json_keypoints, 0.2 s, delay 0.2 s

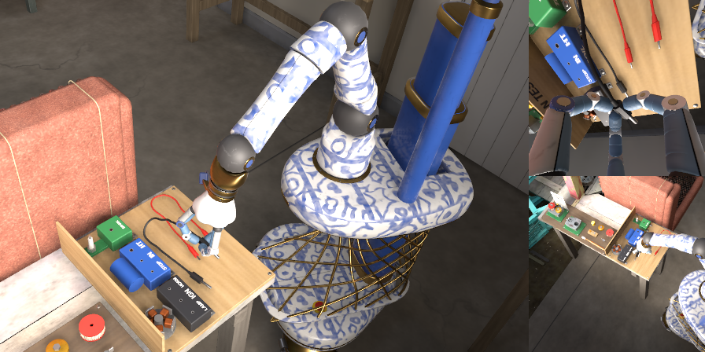R 502 226 824, 26 7 -96, -86 47 -20, 14, tips 0 -14 131, 15 9 132, -13 5 131. Camera 704 959 1787, -29 -66 -70, -95 30 11
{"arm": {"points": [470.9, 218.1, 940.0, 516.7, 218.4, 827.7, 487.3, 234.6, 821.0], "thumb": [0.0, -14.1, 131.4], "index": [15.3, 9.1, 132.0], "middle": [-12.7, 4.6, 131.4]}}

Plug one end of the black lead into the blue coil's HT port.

{"arm": {"points": [504.0, 217.9, 956.9, 567.4, 198.2, 856.4, 551.2, 205.7, 846.8], "thumb": [0.0, -10.1, 129.3], "index": [7.4, 4.1, 128.0], "middle": [-5.3, 3.0, 128.1]}}
